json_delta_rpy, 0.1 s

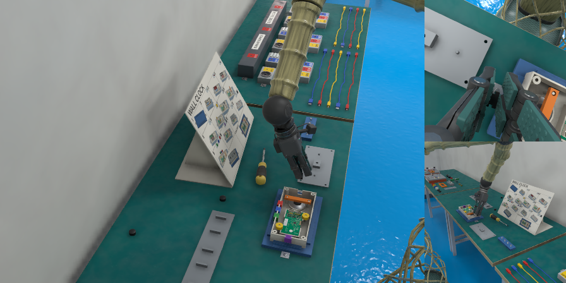R 521 -147 85, -40 -6 -92, -12 99 -1, 13. Base. Camera 480 1161 1105, 20 -79 -58, -97 -25 0

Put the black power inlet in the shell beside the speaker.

{"arm": {"position": {"x": -2.6, "y": 10.6, "z": -0.2}, "rotation": {"roll": 0.1, "pitch": 0.1, "yaw": -2.3}, "grip": 0.00}}
